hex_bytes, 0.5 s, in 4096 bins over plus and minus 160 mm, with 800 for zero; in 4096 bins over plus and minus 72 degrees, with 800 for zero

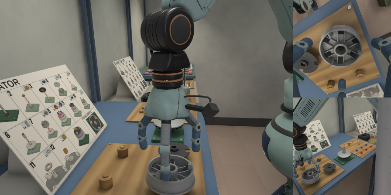R 36 239 396, 0 100 0, -94 0 -35, 120, tips 0 -68 146, 59 34 147, -59 34 146. Base. Camera 342, -1 27 96, 100 4 0

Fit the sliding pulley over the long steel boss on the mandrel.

7F77E588B80080080027D800800800800800800800800800800800800
